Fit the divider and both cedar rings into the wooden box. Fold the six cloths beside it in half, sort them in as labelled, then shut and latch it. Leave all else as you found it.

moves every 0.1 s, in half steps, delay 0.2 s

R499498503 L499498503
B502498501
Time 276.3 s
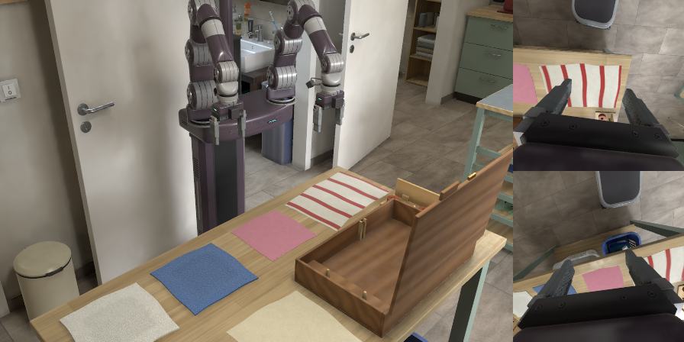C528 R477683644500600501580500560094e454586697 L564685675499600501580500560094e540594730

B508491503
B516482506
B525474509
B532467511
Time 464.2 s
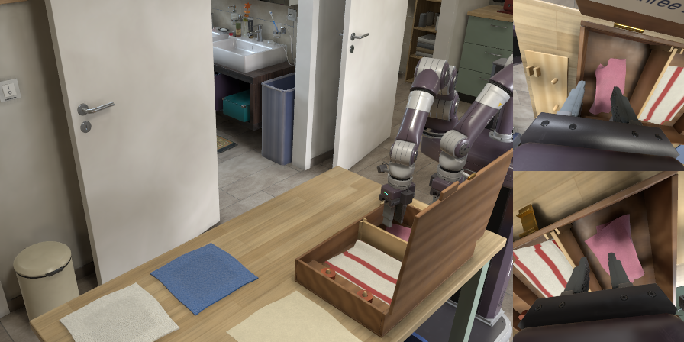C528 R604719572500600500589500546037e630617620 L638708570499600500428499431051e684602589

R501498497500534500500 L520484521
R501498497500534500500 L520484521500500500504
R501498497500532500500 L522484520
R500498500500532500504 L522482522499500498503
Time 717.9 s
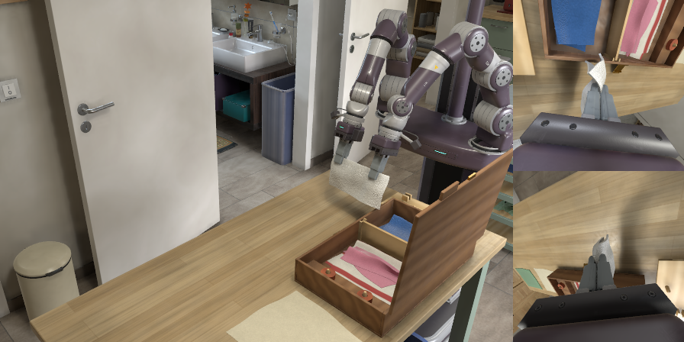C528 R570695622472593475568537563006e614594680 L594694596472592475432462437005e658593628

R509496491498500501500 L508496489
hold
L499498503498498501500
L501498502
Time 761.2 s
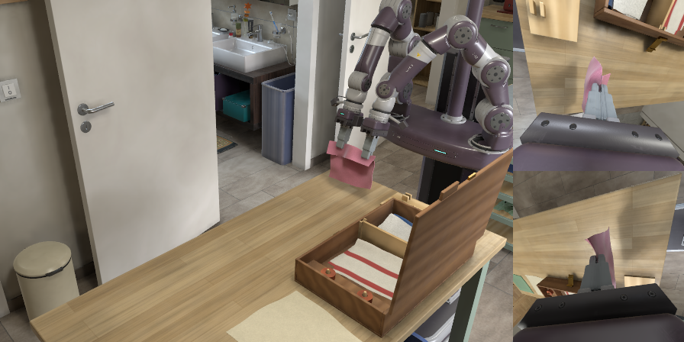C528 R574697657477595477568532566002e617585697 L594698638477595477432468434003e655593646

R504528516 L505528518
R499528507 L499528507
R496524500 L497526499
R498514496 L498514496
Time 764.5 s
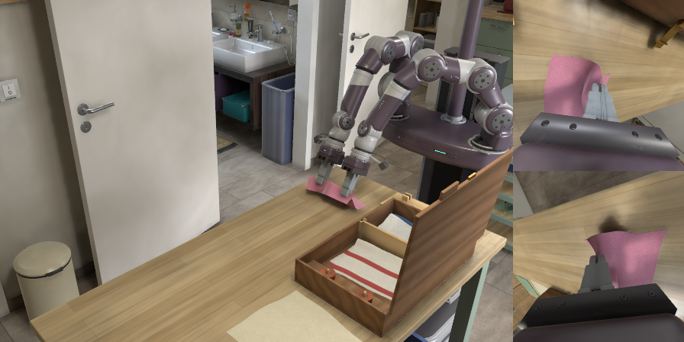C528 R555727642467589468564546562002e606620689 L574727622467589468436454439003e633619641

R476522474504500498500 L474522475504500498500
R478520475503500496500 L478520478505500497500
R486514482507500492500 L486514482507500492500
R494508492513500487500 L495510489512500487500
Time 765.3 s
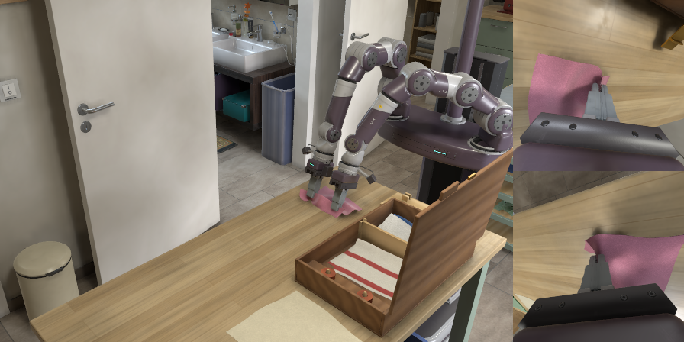C528 R549734635478595478568531566002e586618670 L567734615478595478432469434003e624626633

R504500500511500490500 L505500502512500489500
R504502503515500486500 L504500500512500487500
R502502504517500485500 L503502501512500487500
R501502502516500483500 L503502501515500486500
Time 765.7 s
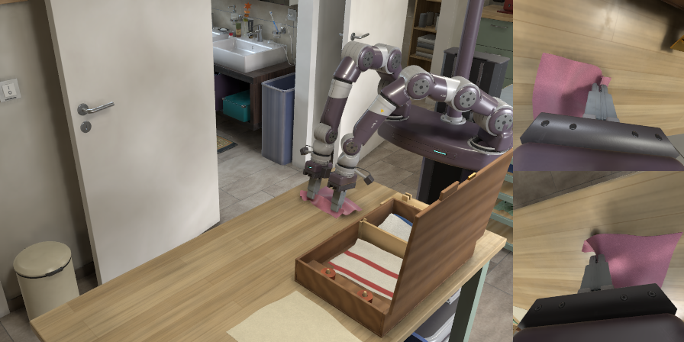C528 R549735636486598486570520568002e583618667 L568735616487598487430481432003e623628630

R504500503520500481500 L505502502520500481500
R504500503518500482500 L505500502516500483500
L505500502509500491500
L504498500
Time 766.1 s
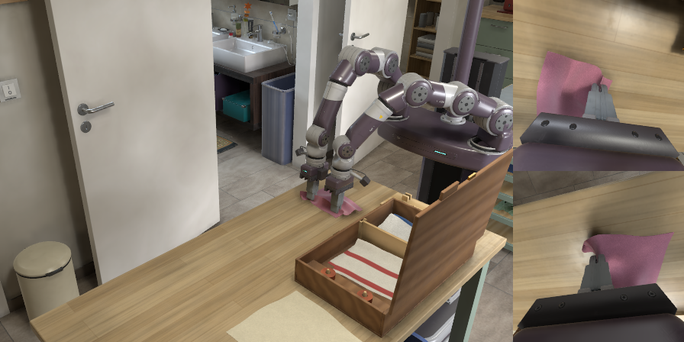C528 R549736636499600499572502570002e581621665 L568736616499600499428498431003e621633627

hold
hold
hold
R499492498492500511500 L500492496489500510500
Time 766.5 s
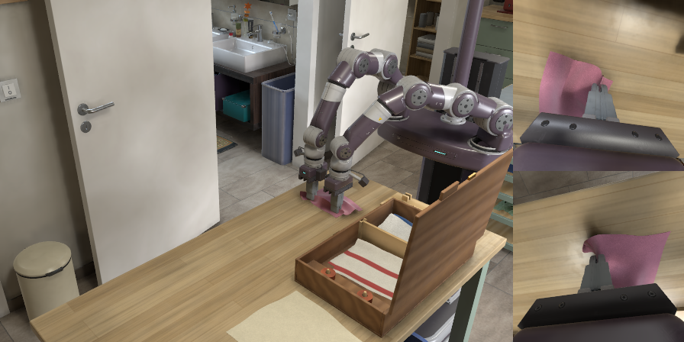C528 R549736636500600499572500570002e580622664 L568736616500600500428500430003e621634627

R497484495483500520500 L497486495480500519500
R498480496476500523500 L498480496476500523500
R498480496476500523500 L498480496477500525500
R495484494480500522500 L496482493480500522500
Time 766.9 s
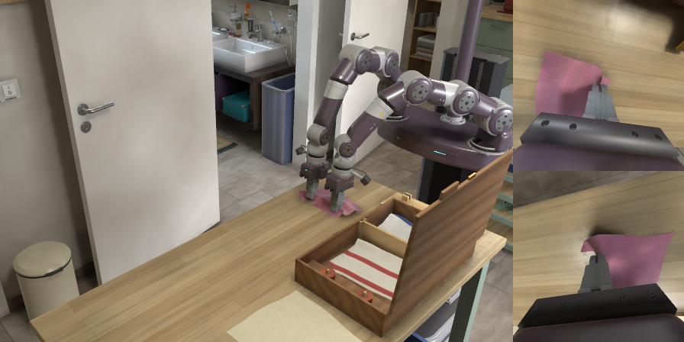C528 R548734635489599489571516569002e583617667 L567734615489599489429484431003e623628630

R493486490481500521500 L494486492482500518500
R491488491483500520500 L494488492482500518500
R491486491482500518500 L495488494482500518500
R494486492480500519500e565548561 L495486494483500520500e503498510
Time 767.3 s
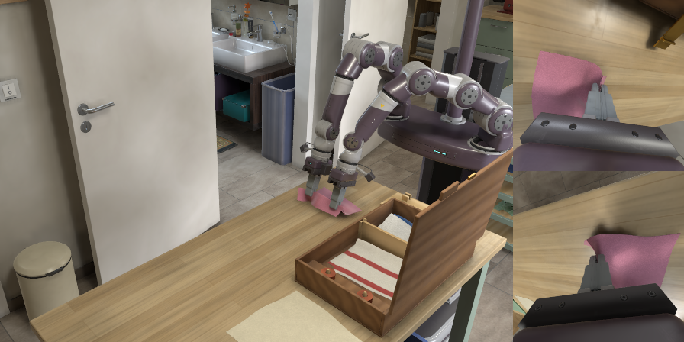C528 R546731634474594476567535565002e587616671 L566731613475593475433464435003e625624633

R498488496481500516500e539532536 L495486494484500517500e511502512
R502494499489500510500 L498490496490500512500
Re522522522 L498494496
Re517520516 L501500497498500501500
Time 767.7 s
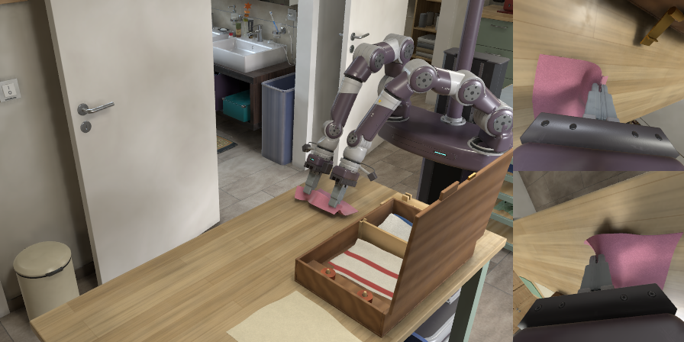C528 R545729632465587466563549560002e597622680 L564729612464587466438450440003e627624636

Re513514512 L502500499
Re512512510
Re509512509
Re509512509
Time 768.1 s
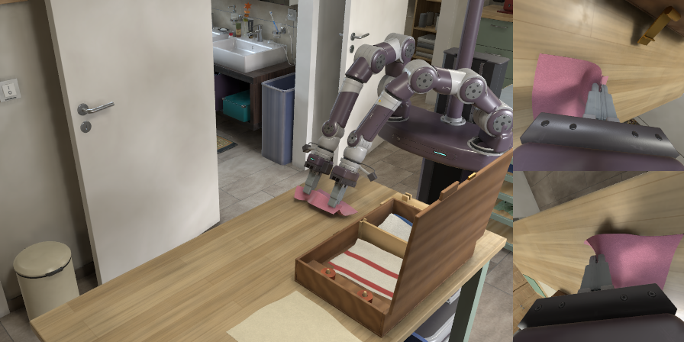C528 R545729632464587465563550560002e598623681 L564729612464586465438450440003e627624636

Re509512509
Re511514508 L504498500
Re512512510
Re512512510
Re512512510
Re512512510
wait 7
Re504508504
Re507508505
Re501502502
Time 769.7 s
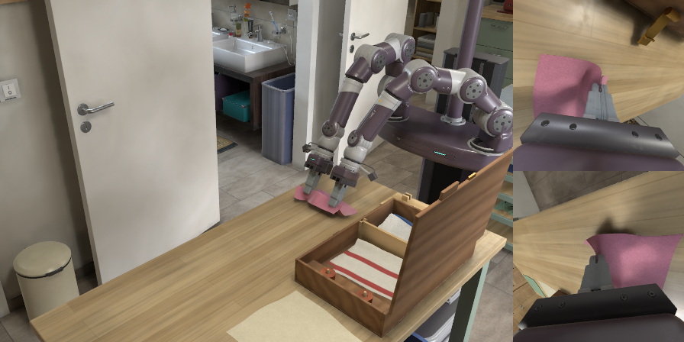C528 R545729632464587465563550560002e598623681 L564729612464586465438450440003e627624636

R503502501e497504499 L503502501
R503508501502500499500e496506496 L503508501502500499500
R503512501e494508496 L503512501
R503512501502500499500e493508495 L503512501502500499500
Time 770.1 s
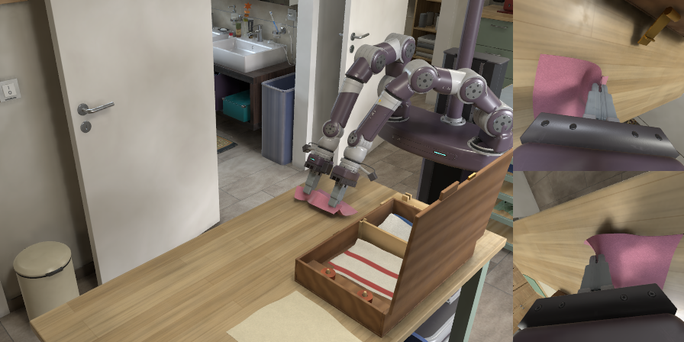C528 R545730632464587465563550560002e597624680 L564729612464587465438450440003e627624636

R506512504504500496500e493506495 L505512502504500496500e496506497
R507508505509500491500 L509510504509500491500
R508512507512500489500 L512512505510500488500
R508512507512500489500 L509512504512500487500
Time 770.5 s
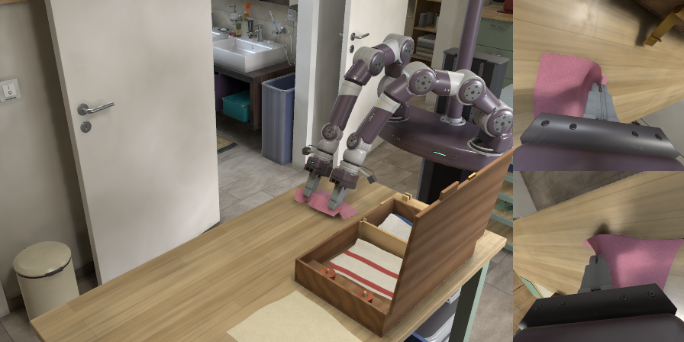C528 R545732633466588467564547561002e595624678 L565732613467588467436453438003e626626635

R510512506513500487500e455476460 L508508503513500487500e495504491
R507508505516500483500 L508506503515500486500
R510504506518500482500 L509504504516500483500
R508504507518500482500 L510506506518500482500
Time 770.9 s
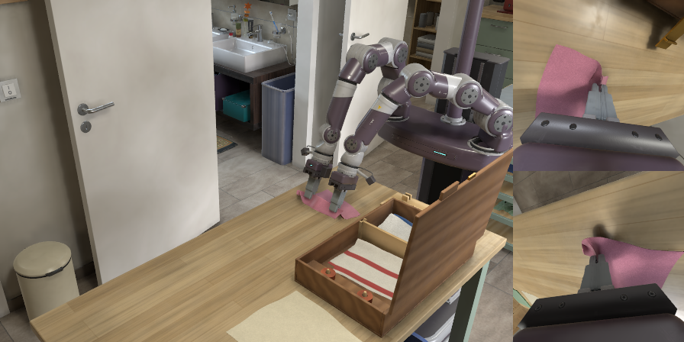C528 R547734634475594476568534565002e585618669 L566734614476594476433465435003e624627633

R505502506518500482500 L507504505520500481500
R504500504518500482500 L507502505520500481500
R504500504518500482500 L507502505518502482500
R504498503518500482500 L508502503518502482500
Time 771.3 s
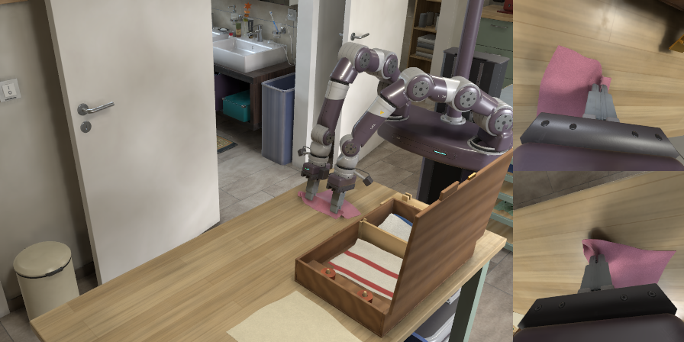C528 R548736635489599489571516569002e581618665 L567736615489599488429484431003e622630629

R503498501513500487500 L505502502513500487500
R503500501508500494500
L504500500502500499500
L504498500
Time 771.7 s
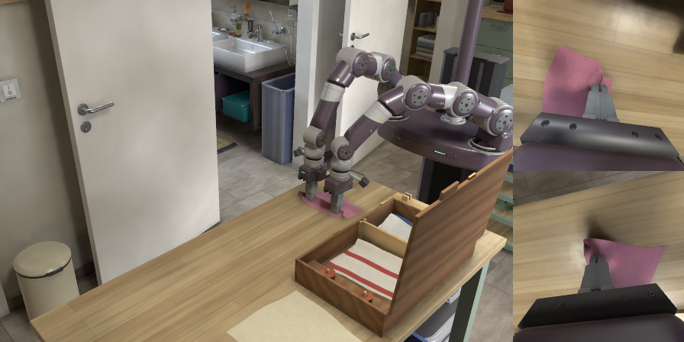C528 R548736636500600500572500570002e579621663 L568736616499600499428499431003e621635627

hold
R502498499
hold
R502500499 L504500498
hold
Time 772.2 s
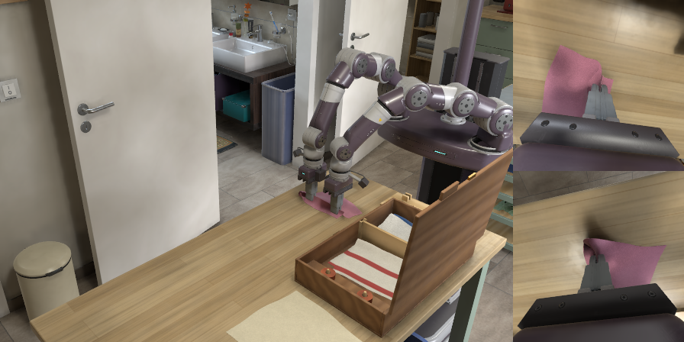C528 R548736636500600500572500570002e579621663 L568736616499600500428499431003e621635626

L503502501
hold
R503502501
L504500498
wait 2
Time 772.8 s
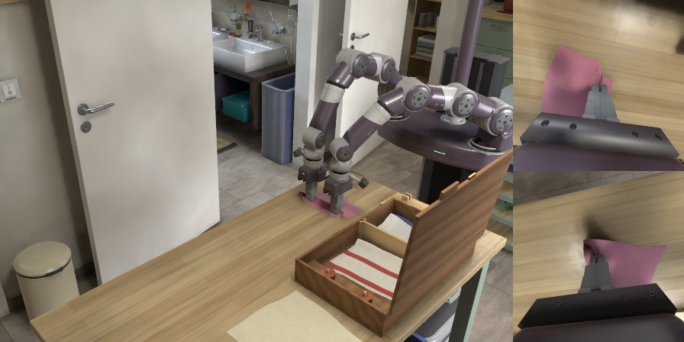C528 R549736636500600500572500570002e579622663 L568737616499600500428499431003e621635626

L503502501
R502500499500500500511 L503502501500500500510
hold
hold
L502496499
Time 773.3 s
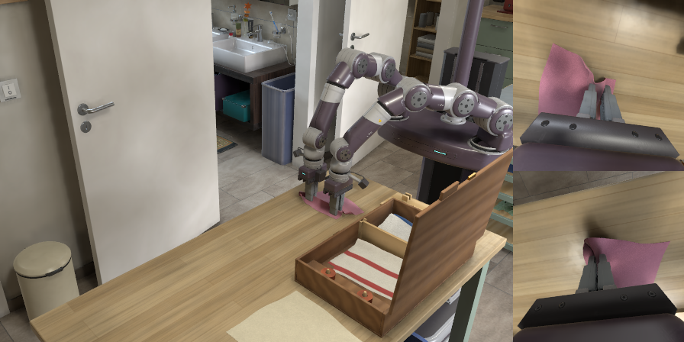C528 R548737636500600501572500570013e579622663 L568737616500600500428500431013e621635626

R503496501500500500506 L503494501500500500507
L503496501
R503500501498500501507 L503500501500500500506
R503502501 L502504499
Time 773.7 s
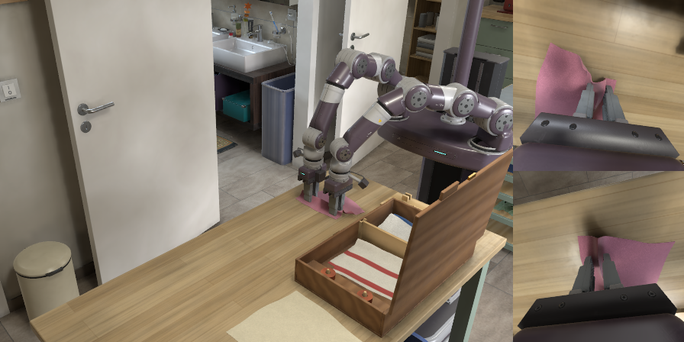C528 R548737636500600500572500570027e579622663 L568737616500600500428500431026e621635626

R503502501500500500506 L502502499500500500507
R503502501
R502502499500500500507 L504502500500500500507
R502502499
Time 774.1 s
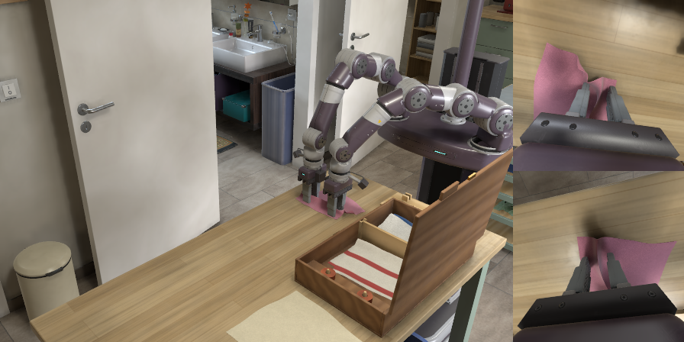C528 R548737636500600500572500570032e579622663 L568737616500600500428500431033e621636626

R503500501500500500506 L504502500500500500505
R503500501
hold
R504500498
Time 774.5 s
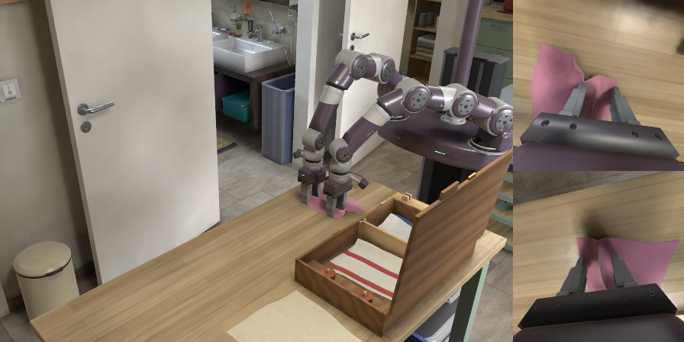C528 R548738636500600500572500570045e578623663 L568737616500600500428500431044e621636626

hold
hold
hold
R503500501
hold
R503500501
R503502501
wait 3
L503502501499500503505
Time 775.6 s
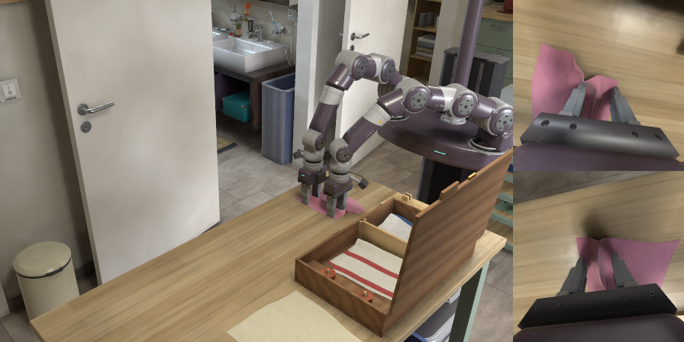C528 R548738636500600500572500570045e578623663 L568737615500600500428500431044e621636626

R503502501500500500504
L503502501500500500500
hold
R503500501500500500505 L503502501500500500505
hold
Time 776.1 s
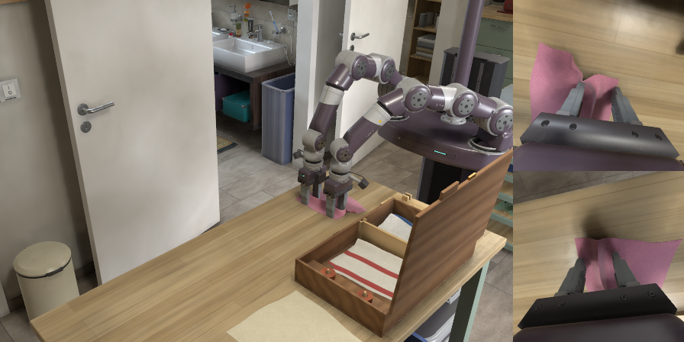C528 R548738636500600500572500570049e578623663 L568737616500600500428500431049e621636626

R503500501500500500505 L503502501500500500505
hold
R503502501498500501505 L503500501499500503505
hold
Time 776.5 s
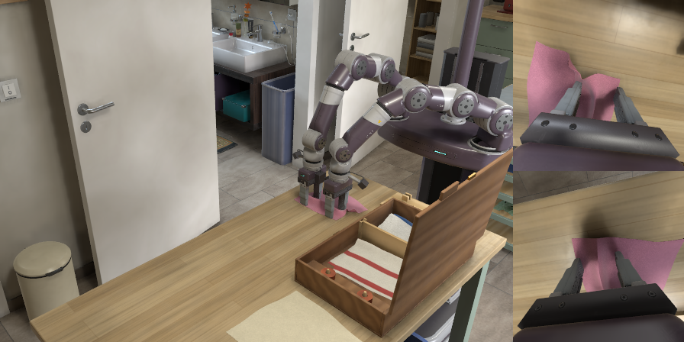C528 R548738636500600500572499570059e578623663 L568737616501600500428501431059e621636626

R503502501500500500500 L503502501
L503502501500500500500
hold
hold
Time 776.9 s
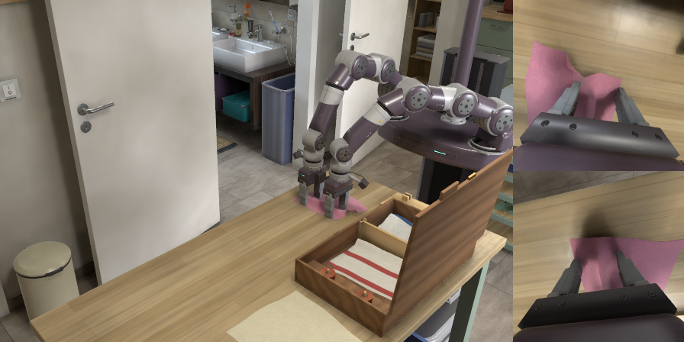C528 R548738636500600500572500570064e578623663 L568737616500600500428500431063e621636626

R503492501 L502494499
R503482501 L504484498
R502474499 L502478499
R504472500498500501505 L505476502501500502505
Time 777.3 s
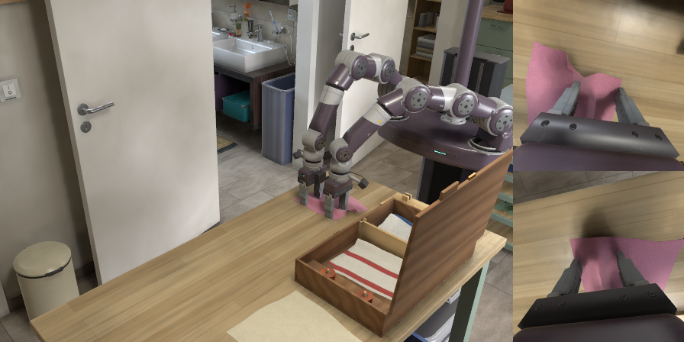C528 R548737636500600500572500570064e579622663 L568737615500600500428500431064e621635626

R513468507 L512470510
R521464519500500500505 L520464517500500500506
R525462523 L524462521
R525462523500500500506 L527462522500500500505
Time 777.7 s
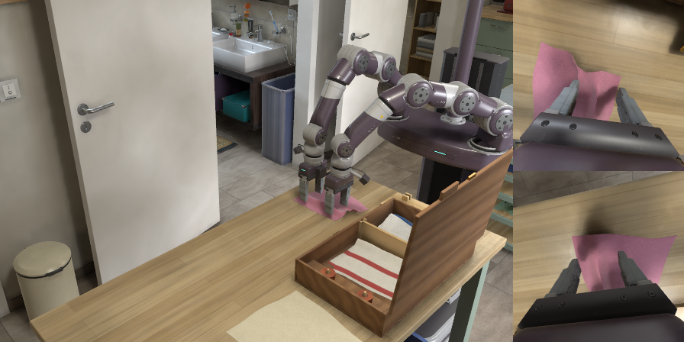C528 R550731637500600499572500570074e581616666 L569731617499600500428500431075e623629627

R527462522 L525464523
R523464520 L522466520
R515478512 L515478512
R507492505
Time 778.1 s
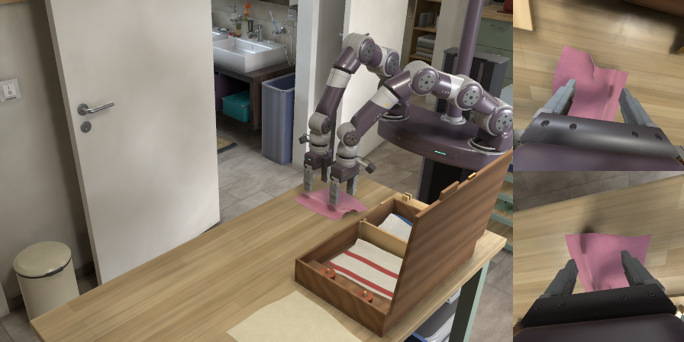C528 R555724642500600499572501570080e586608670 L574724621499600500428499431080e627620630

hold
R502498499
hold
hold
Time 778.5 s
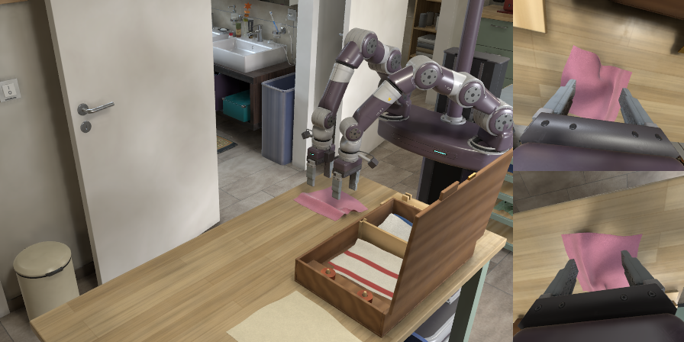C528 R556722643500600499572500570080e586607670 L575722622500600500428500431080e628619630

hold
R504498500
hold
hold
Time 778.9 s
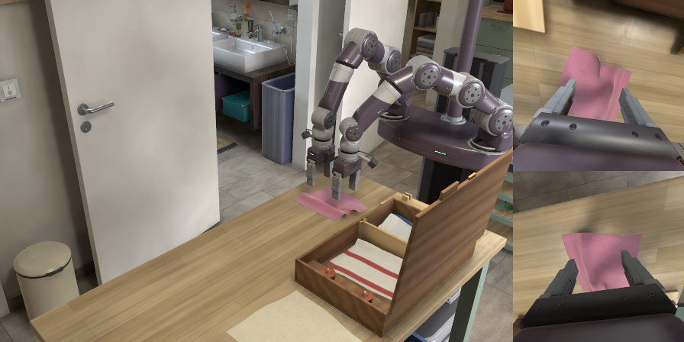C528 R556722643500600499572500570080e586607670 L575722622500600500428500431080e628619630

hold
R496508488501500502485 L514508506500500500485
R490518476501500502469 L526518511500500500470
R489524470 L529522512
R488522468500500500485 L529522512500500500484
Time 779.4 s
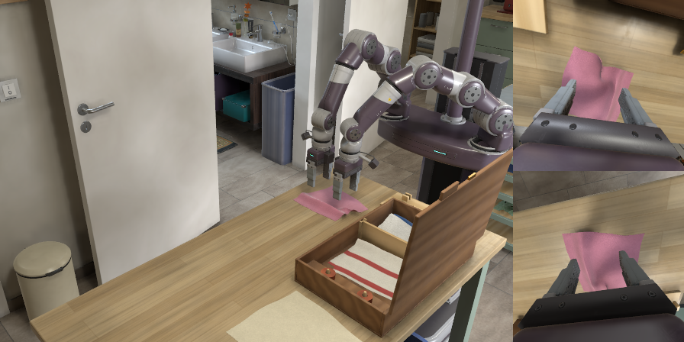C528 R555724640500600500572500570049e586609668 L577724623500600500428500431049e628619631

R489522470 L530522514
R489522470498500501485 L530522514500500500485
R489524470 L530522514
R487524471498500501488 L530522514500500500488
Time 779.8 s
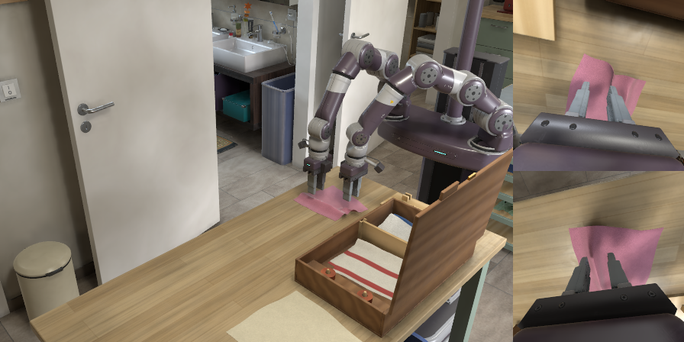C528 R552729634500600500572500570019e583616664 L583729626500600500428500431018e628619632

R487522471 L530522514
R490520471 L526520511
R495512482 L517512507
L509504504
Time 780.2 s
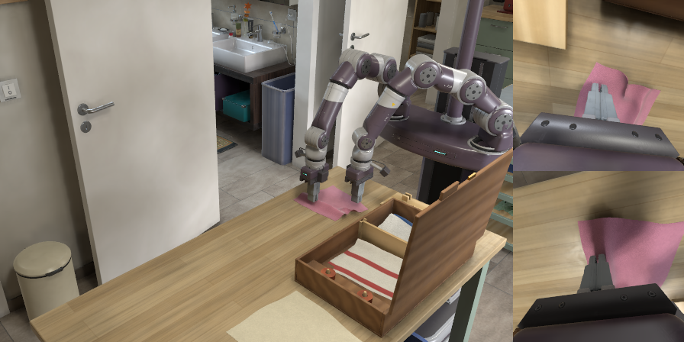C528 R549735627500600500572500570004e581623660 L588734629500600500428500431003e628619634

R502498499
L503498501
hold
R502502499 L502502499
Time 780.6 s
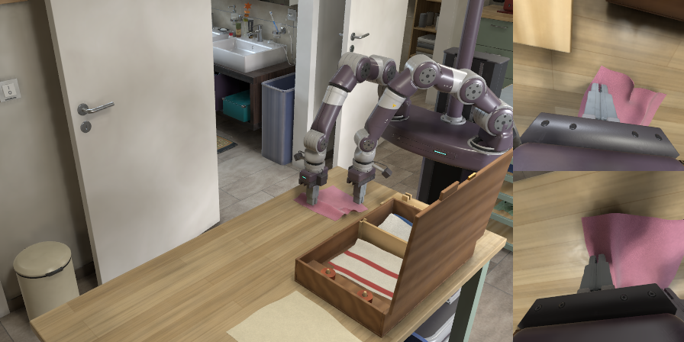C528 R549735627500600500572501570004e581624659 L589735629500600500428500431003e628619634

R502504499 L502506499
R503506501 L503506501
R503506501 L503506501
R503506501 L503506501
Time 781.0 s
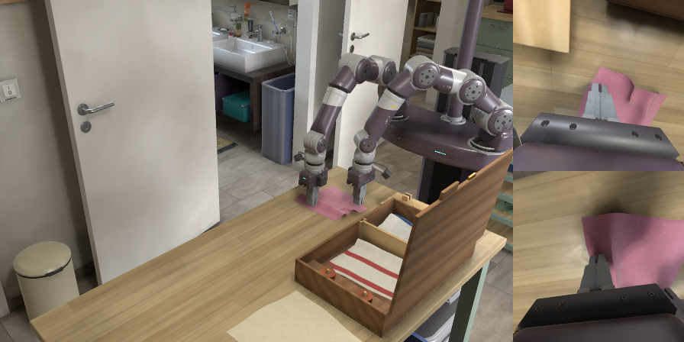C528 R548736626500600500572501570004e580625659 L589736629500600500428500431003e628620634

R503506501 L502506499
R503506501 L502506499
R503506501 L502506499
R503498501 L503498501
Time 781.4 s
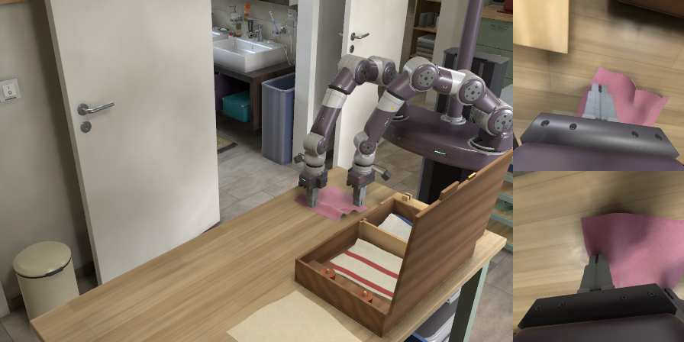C528 R548738627500600499572501570004e580626659 L589737629500600500428500431003e627621634

hold
hold
hold
hold
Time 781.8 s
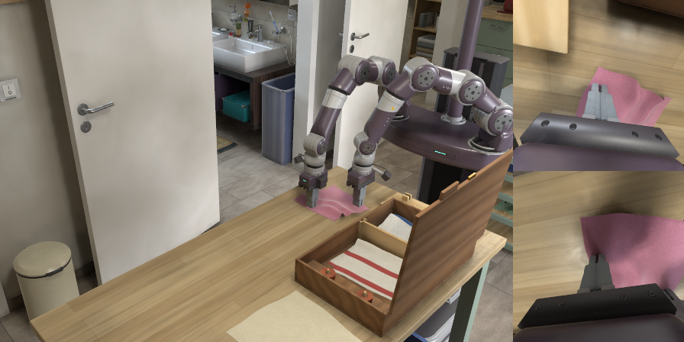C528 R548738627500600499572501570004e580626659 L589737629500600500428500431003e627621634

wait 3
R502500499 L503502501
R502502499
R503502501
R503502501
hold
hold
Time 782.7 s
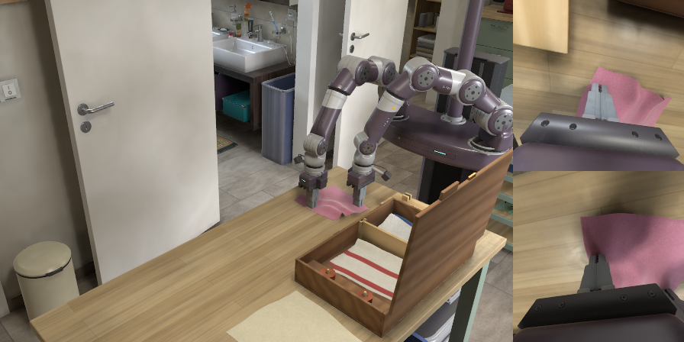C528 R548738627500600499572501570004e580626658 L589737629500600500428500431003e627621634

hold
L505502506
L507502514
L510502520
L511502521
L513502520
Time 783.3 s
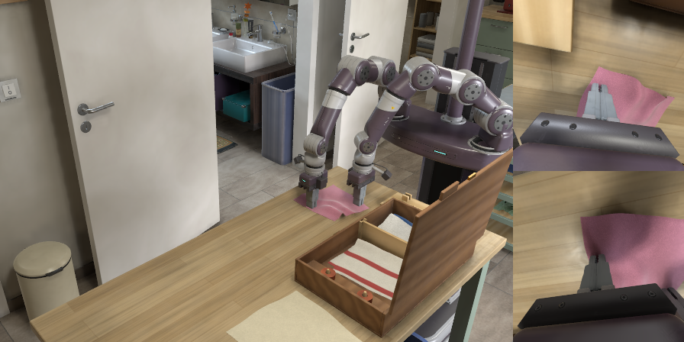C528 R548738627500600500572501570004e580626658 L590737631500600500428500431003e627621635

L513502520
L512502519
L511502521
L511502521
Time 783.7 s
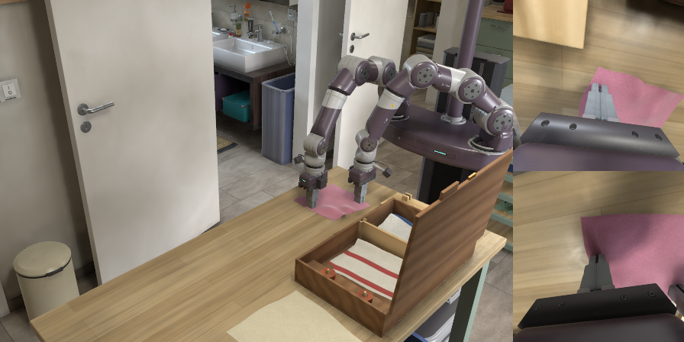C528 R548738627500600499572501570004e580626658 L592737635500600500428499431003e628620638

L513502520
L512502519
L510502520
L510502515
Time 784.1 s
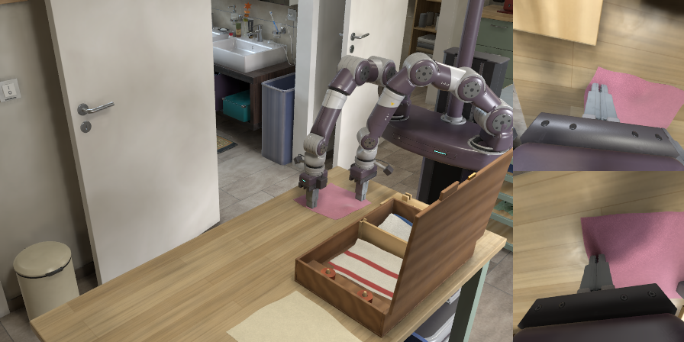C528 R548738627500600499572501570004e580626658 L593737639500600500428499431003e628619640

hold
hold
hold
R501490506 L502490499
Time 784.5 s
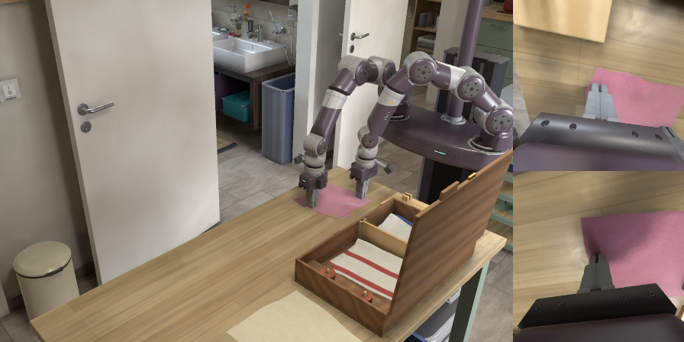C528 R548738627500600500572501570004e580626658 L594737641500600500428499431003e628619641

R502478513500500500517 L497480495500500500517
R502470521500498500500 L491472491500498500500
R501468529500496500534 L487472487502496499518
R503472537502496499500 L480474483502494499500
R506478539502496499537 L478478480500494500514
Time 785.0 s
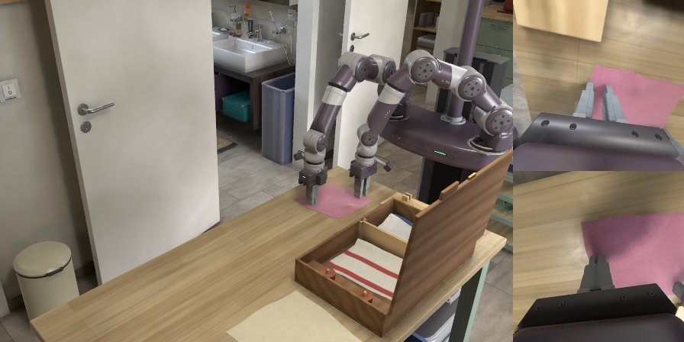C528 R548734630500600499571501570004e580621662 L592733640500600500429500430034e630617640

R513484538 L473484478
R519488537501498502514 L471490474500498500514
R528492537 L470494472
R532494536500500500515 L469494473500500500514
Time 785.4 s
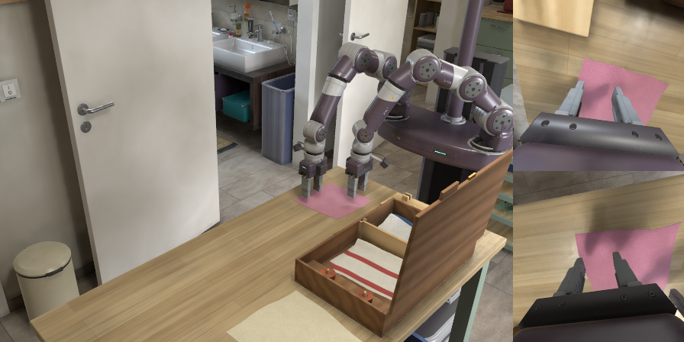C528 R550730638500600500569500572064e582615666 L587730636500600500431500428064e629617637

R533496535 L469496473
R531496534 L469498475
R521498523502500499500 L482498482
hold
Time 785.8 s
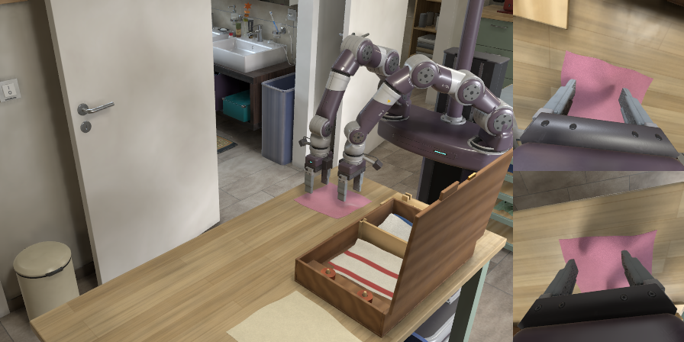C528 R556729645500600500569501572080e584611670 L580729630501600501431501428079e626621634

R504498500
L503498501
hold
hold
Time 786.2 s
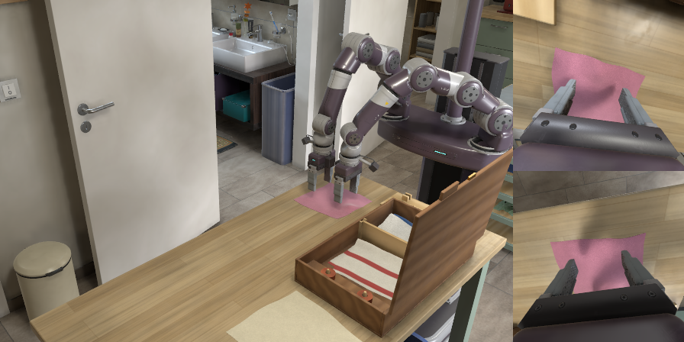C528 R557729647500600500569500572080e584611670 L578729628501600501431501428079e626622633

hold
R500500500
hold
R502498499
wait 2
